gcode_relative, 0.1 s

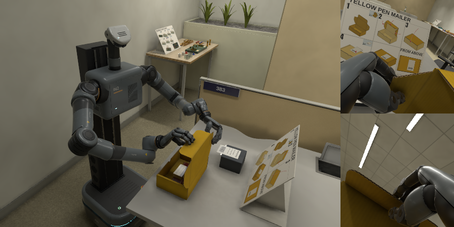R 586 -35 226, 97 20 -14, 14 2 99, 10, tips 16 35 123, 25 61 125, 6 61 124, -14 61 121. L 614 129 161, 31 -76 -57, -93 -37 -1, 0, tips 17 -37 122, 24 -50 123, 6 -52 124, -13 -54 120. Base. Camera 1045 -814 875, -52 70 -49, 78 62 5

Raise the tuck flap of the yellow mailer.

T1 G91 G1 X-0.6 Y-0.1 Z1.7 A-0.1 B0.5 C-0.2 S22.0
T1 M100 (index) 0.2 1.3 0.0
T1 M100 (middle) 0.0 0.9 -0.2
T1 M100 (ring) -0.2 1.0 -0.1
